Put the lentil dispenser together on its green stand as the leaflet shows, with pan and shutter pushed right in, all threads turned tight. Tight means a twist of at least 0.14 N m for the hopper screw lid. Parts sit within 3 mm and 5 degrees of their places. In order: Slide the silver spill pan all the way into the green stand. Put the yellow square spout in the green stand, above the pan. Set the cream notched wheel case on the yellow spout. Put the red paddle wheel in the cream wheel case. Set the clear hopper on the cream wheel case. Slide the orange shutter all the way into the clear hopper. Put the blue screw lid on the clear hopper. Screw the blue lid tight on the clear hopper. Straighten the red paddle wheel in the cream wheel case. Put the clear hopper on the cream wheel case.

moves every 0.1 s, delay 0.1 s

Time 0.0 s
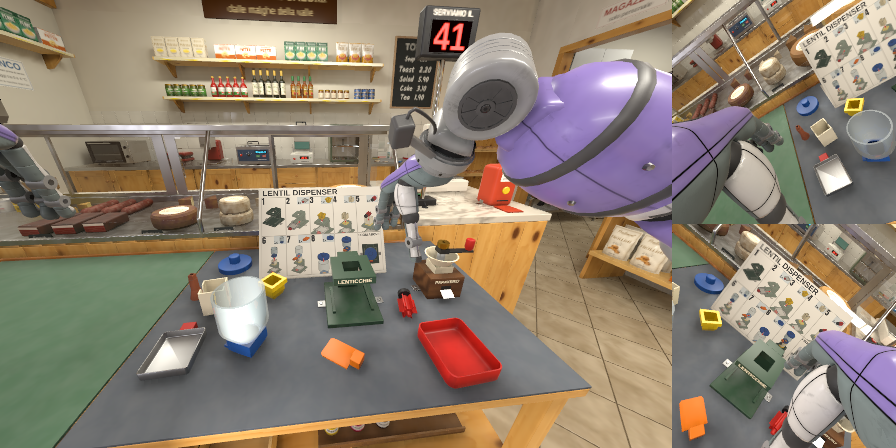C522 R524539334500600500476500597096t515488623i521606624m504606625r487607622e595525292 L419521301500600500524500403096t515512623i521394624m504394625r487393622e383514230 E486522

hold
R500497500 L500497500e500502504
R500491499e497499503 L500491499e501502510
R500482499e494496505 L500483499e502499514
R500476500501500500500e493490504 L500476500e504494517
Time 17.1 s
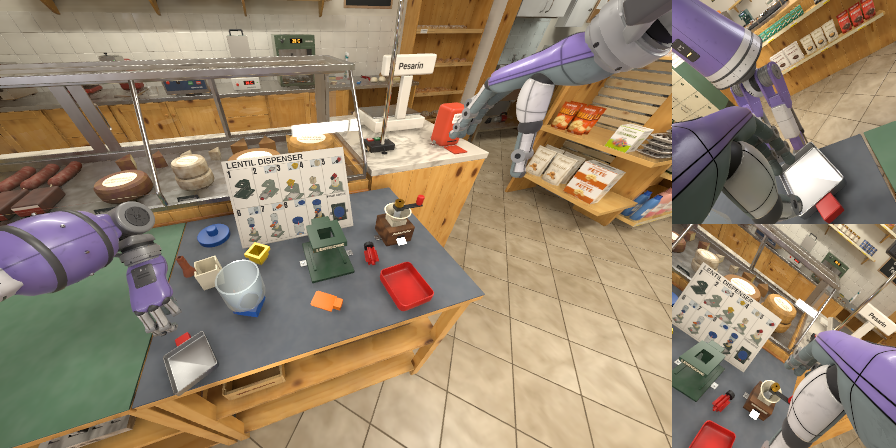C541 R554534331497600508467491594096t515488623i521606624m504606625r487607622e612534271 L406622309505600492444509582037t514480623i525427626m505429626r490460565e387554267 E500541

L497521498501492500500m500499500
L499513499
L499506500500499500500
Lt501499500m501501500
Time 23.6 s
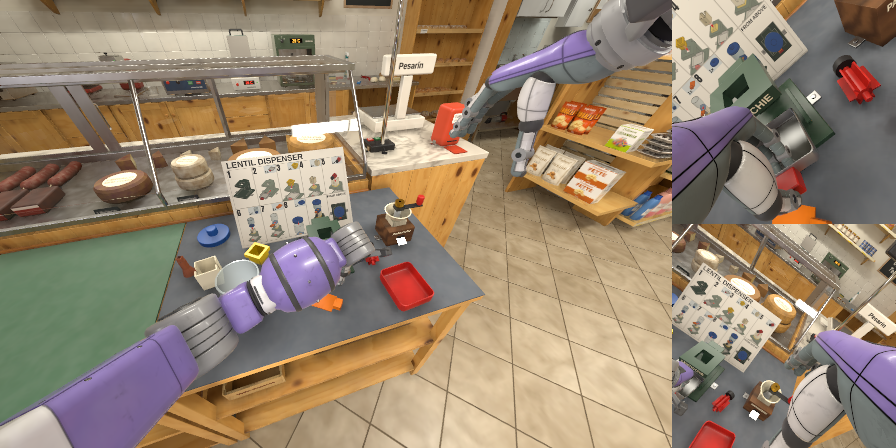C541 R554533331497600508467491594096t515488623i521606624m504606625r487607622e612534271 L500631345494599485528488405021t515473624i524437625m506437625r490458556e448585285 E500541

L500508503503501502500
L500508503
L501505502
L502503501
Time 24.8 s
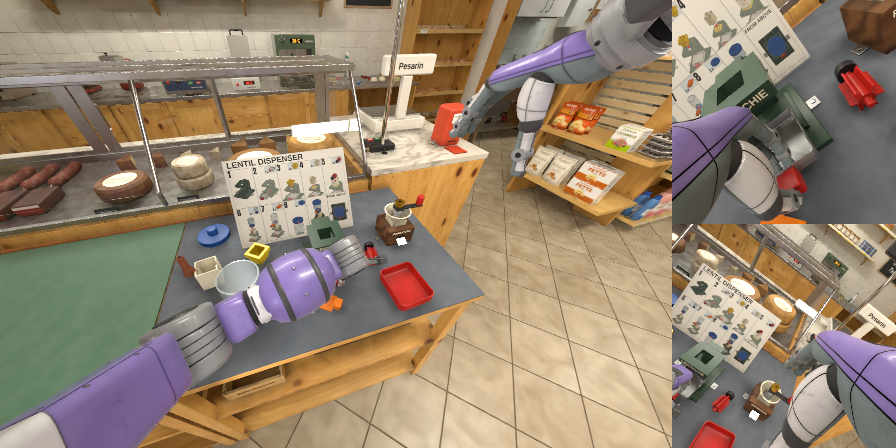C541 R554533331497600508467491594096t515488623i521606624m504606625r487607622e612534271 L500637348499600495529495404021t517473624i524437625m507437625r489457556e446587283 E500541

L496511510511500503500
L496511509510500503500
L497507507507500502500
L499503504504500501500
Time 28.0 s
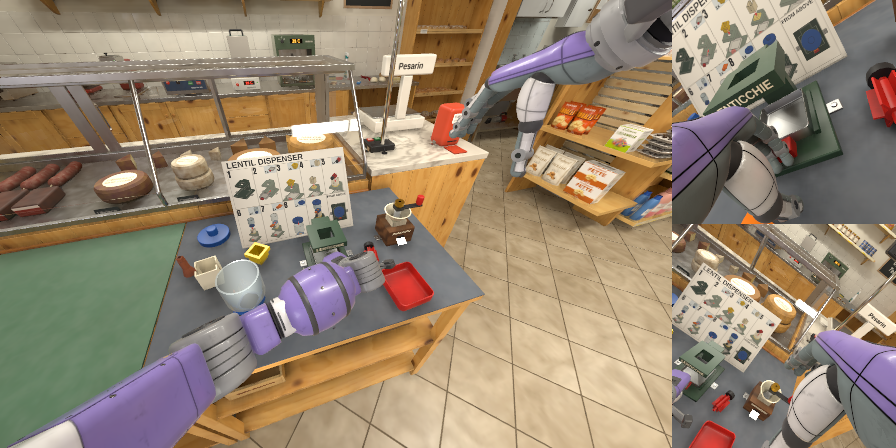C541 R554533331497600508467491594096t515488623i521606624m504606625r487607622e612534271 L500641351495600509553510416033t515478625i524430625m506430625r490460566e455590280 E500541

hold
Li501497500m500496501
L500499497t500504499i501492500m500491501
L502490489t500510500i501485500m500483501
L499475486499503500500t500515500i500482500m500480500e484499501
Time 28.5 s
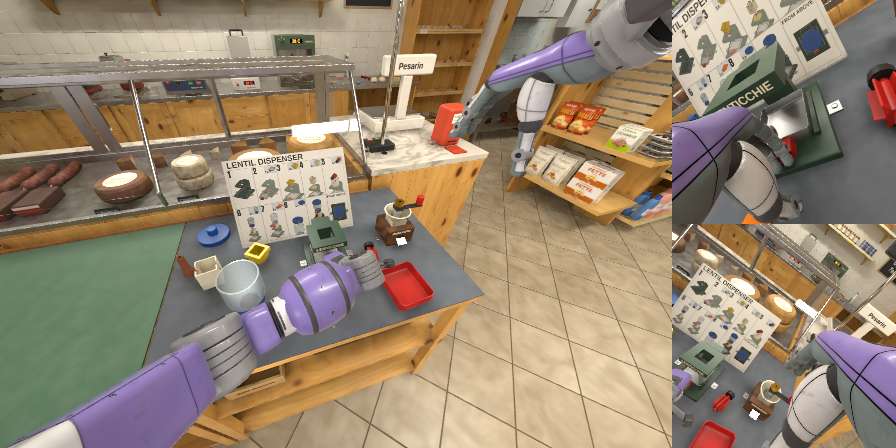C541 R554533331497600508467491594096t515488623i521606624m504606625r487607622e612534271 L500641350495600509553510416035t515478625i524428625m506428625r490460566e455590280 E500541

L489460489498507499500t500516500i499485500e472494506
L477451496497510499500i499492500m500493499e462490508
L468449502496512499500e458486508
L462455509496515499500e455482507
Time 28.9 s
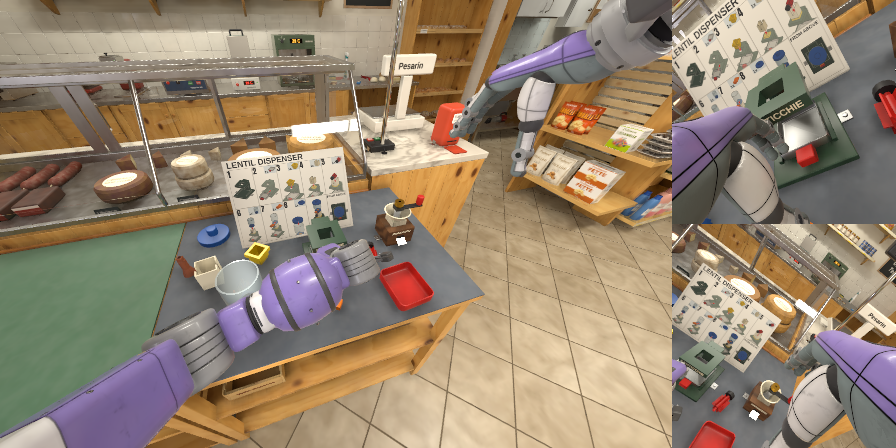C541 R554533331497600508467491594096t515488623i521606624m504606625r487607622e612534271 L496626346497600507546508411071t515495624i523409625m506409625r490460566e444588282 E500541

L456464517497517500500e452479504
L453480523498518500500
L453498531499518500500
L455515535500517500500
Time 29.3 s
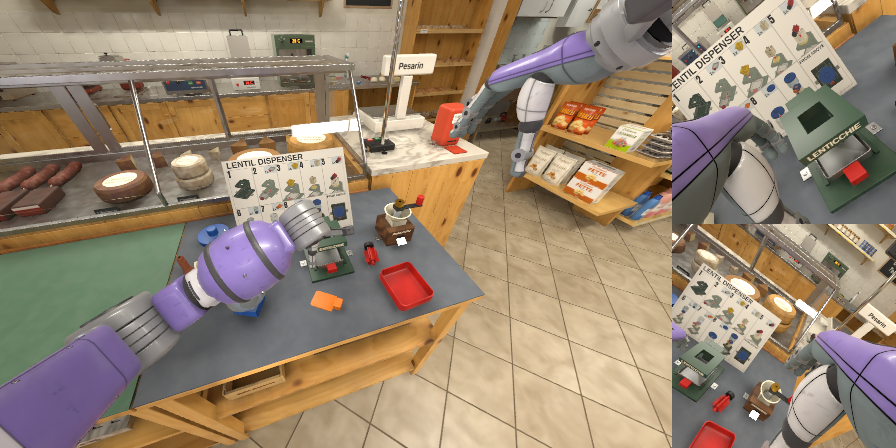C541 R554533331497600508467491594096t515488623i521606624m504606625r487607622e612534271 L479611352498600503523504403073t515497624i523409625m506409625r490460566e425580283 E500541

L457523535501516500500
L455525532501517500500
L452521527500519499500
L449516521499519499500
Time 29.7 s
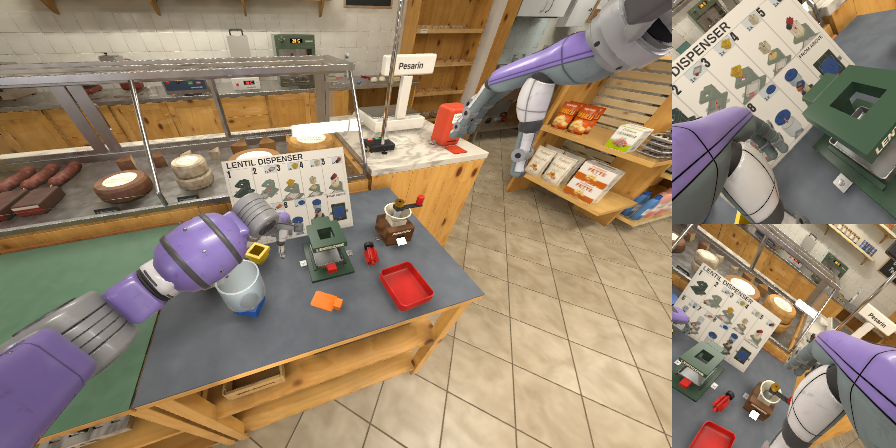C541 R554533331497600508467491594096t515488623i521606624m504606625r487607622e612534271 L459619367499600503497503400073t515497624i523409625m506409625r490460566e414576280 E500541

L450510515499518499500
L458506509499516499500
L470502505499512500500
L482502502499507500500
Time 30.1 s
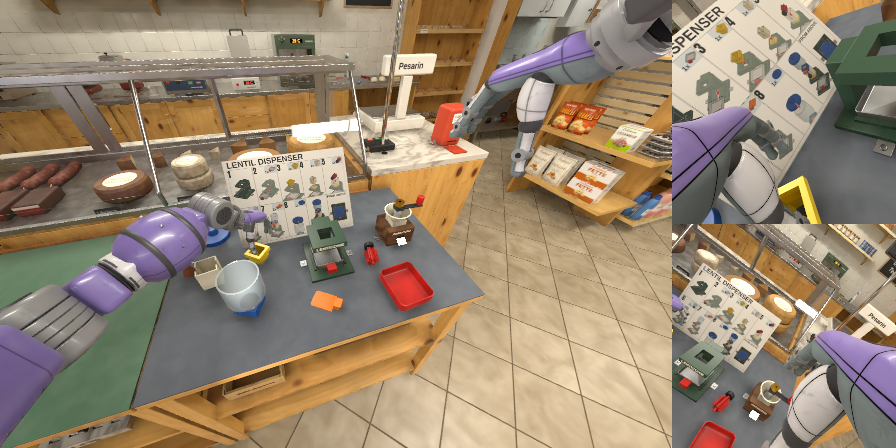C541 R554533331497600508467491594096t515488623i521606624m504606625r487607622e612534271 L439624374501600502471502404073t515497624i523409625m506409625r490460566e407571280 E500541

L493500501500503500500
hold
hold
hold
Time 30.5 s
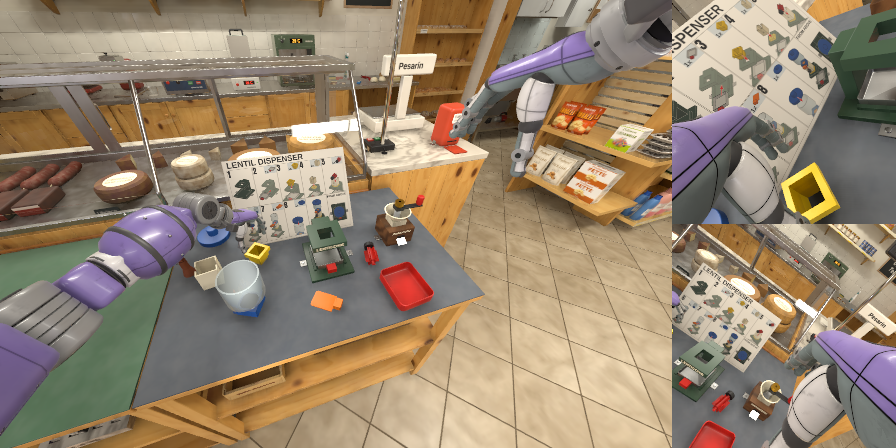C541 R554533331497600508467491594096t515488623i521606624m504606625r487607622e612534271 L434624374501600501465501406073t515497624i523409625m506409625r490460566e407569280 E500541

L500511499499500501500
L501520500
L501524500
L500522500499500500500
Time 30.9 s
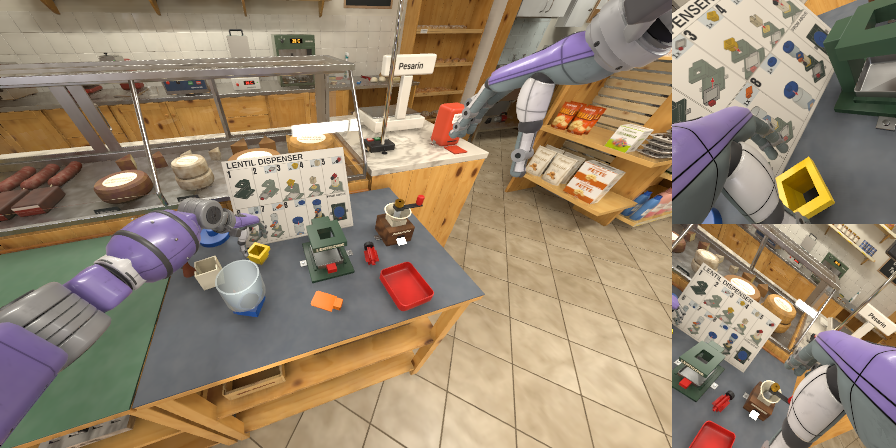C541 R554533331497600508467491594096t515488623i521606624m504606625r487607622e612534271 L435630374500600500465500406073t515497624i523409625m506409625r490460566e408571280 E500541

L500519499e506503503
L500514500
L500508500
hold
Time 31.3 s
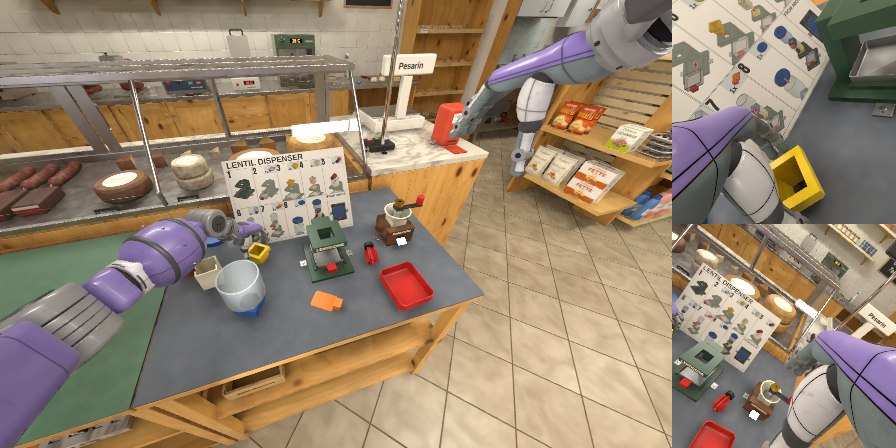C541 R554533331497600508467491594096t515488623i521606624m504606625r487607622e612534271 L434637374500600499465499406073t515497624i523409625m506409625r490460566e411573281 E500541

L500500500
hold
Lt500496500i500503500m500503500
Lt500494500i500506500m500505500
Lt500494500m500505500
Lt500495500i500506500m500505500
Lt500495500i500505500m500505500
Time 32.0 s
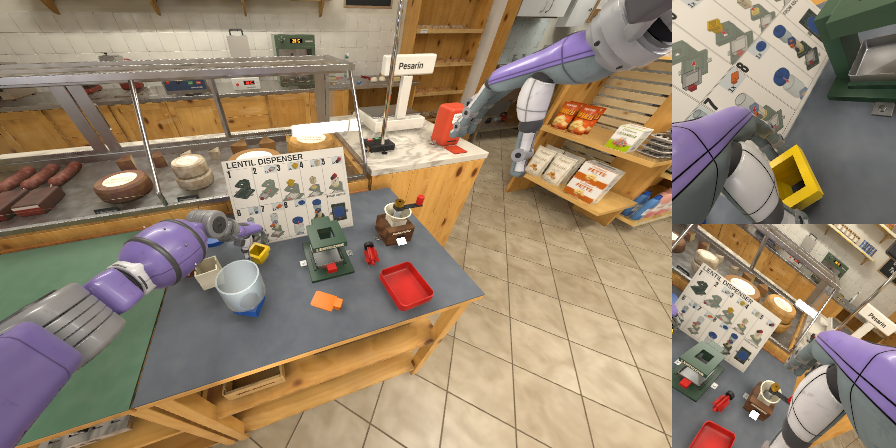C541 R554533331497600508467491594096t515488623i521606624m504606625r487607622e612534271 L434637374500600499465499406064t515492624i523414625m506413625r490460566e411573281 E500541

Lt500495500i500505500m500505500
Lt500496500i500505500m500505500
Lt500501500i501500500m500505500
Lt500496500i500502500m500501500
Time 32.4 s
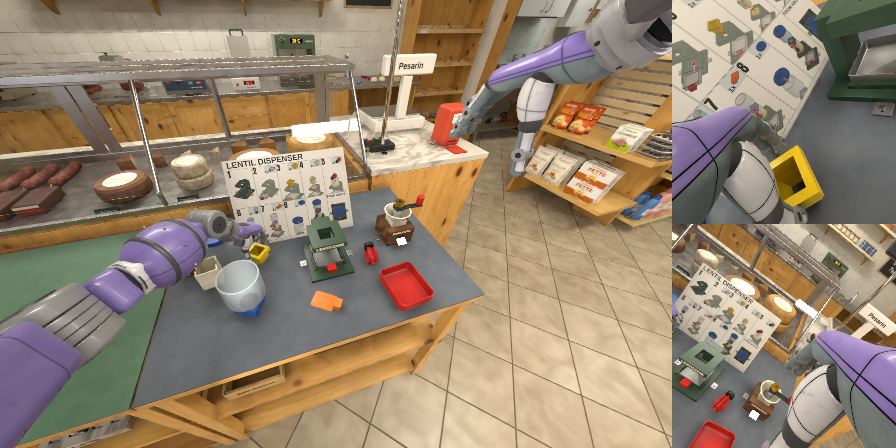C541 R554533331497600508467491594096t515488623i521606624m504606625r487607622e612534271 L434637374500600499465499406056t515489624i524419625m506419625r490460566e411573281 E500541

Lt501487499i500505500m500503500r500500498
Lt501478497i499509499m500507498r500500497
Lt501479497i499510499m500509498
L500498500t501479497i499512499m500511498r500500497
L500488500r500500497
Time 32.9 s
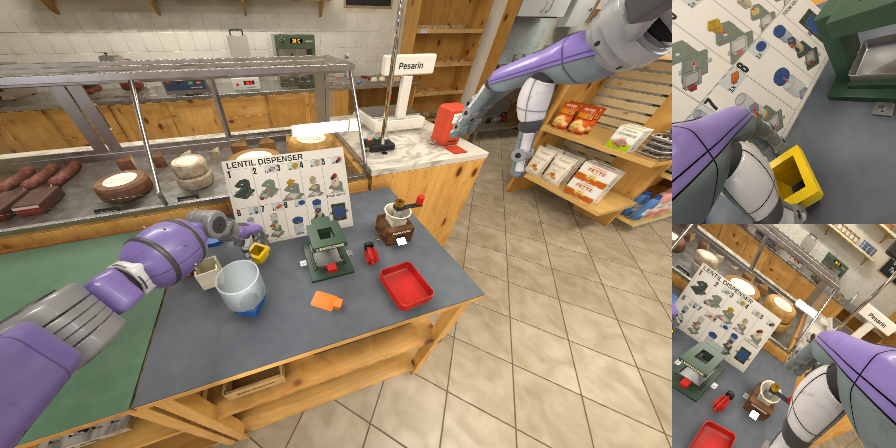C541 R554533331497600508467491594096t515488623i521606624m504606625r487607622e612534271 L434637374500600499465499406053t515487624i524419625m506419625r490460563e411573281 E500541

L502476501
L511464502500497500500r500500497
L522458502500494500500
L531455502500492500500r500499497
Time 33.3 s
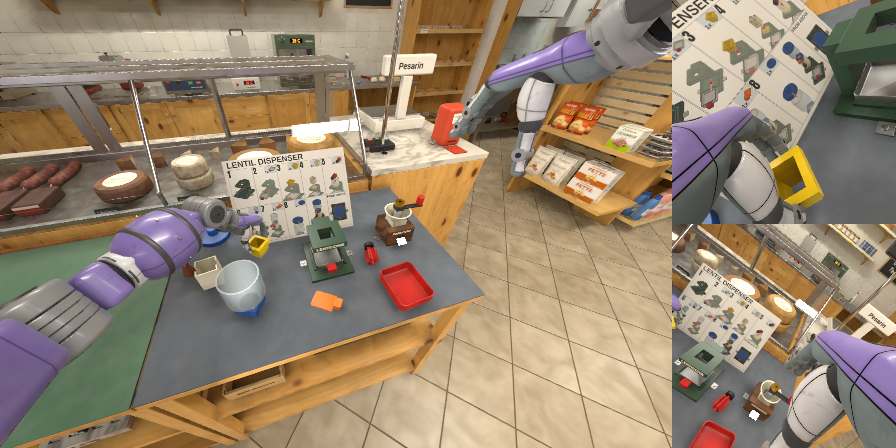C541 R554533331497600508467491594096t515488623i521606624m504606625r487607622e612534271 L438625374500600499468499405053t515487624i524420626m506419625r490460560e409570281 E500541

L534457503499490500500
L539461504499489500500
L544467504499487500500r500499499
L548478504500485500500e529494520
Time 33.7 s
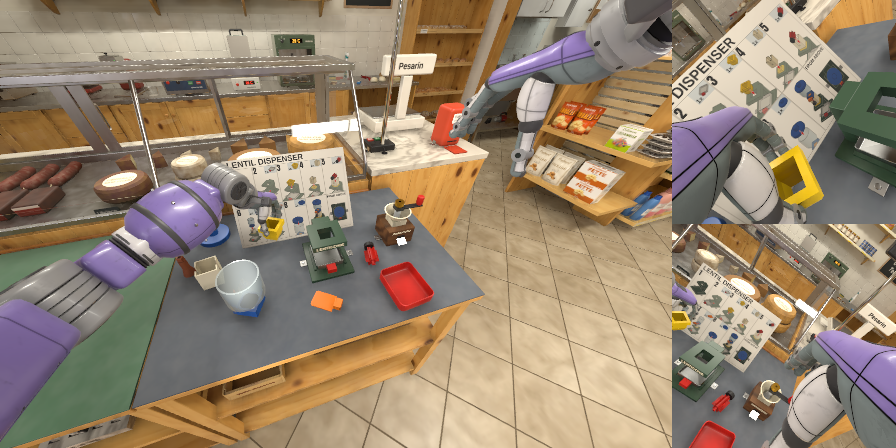C541 R554533331497600508467491594096t515488623i521606624m504606625r487607622e612534271 L453608376500600499482499402053t515487624i524420626m506419625r490459557e412566286 E500541

L553486504500484500500e536496520
L554494502501483500500t502478497r499499499e543499519
L553499501501482501500e546500516
L546500499501482501500
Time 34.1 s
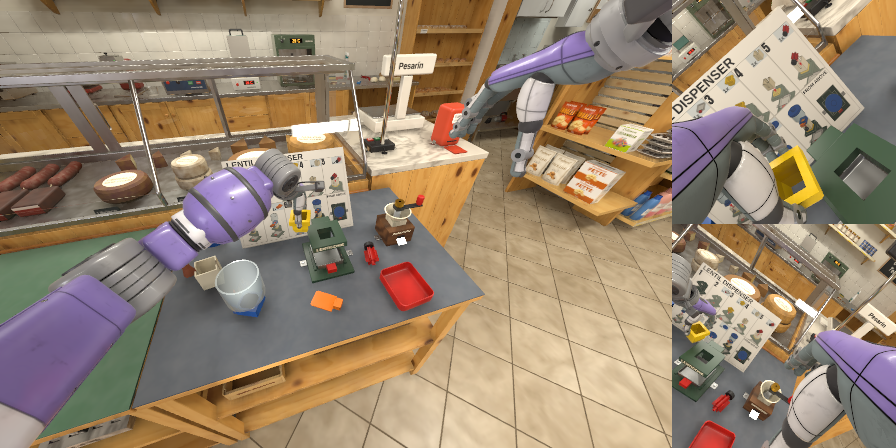C541 R554533331497600508467491594096t515488623i521606624m504606625r487607622e612534271 L476603377500600499507499400053t515487624i524420626m506419625r490458556e427565294 E500541

L538502497500484500500
L526505497500489500500
L516508498500494500500
L506506499500497500500
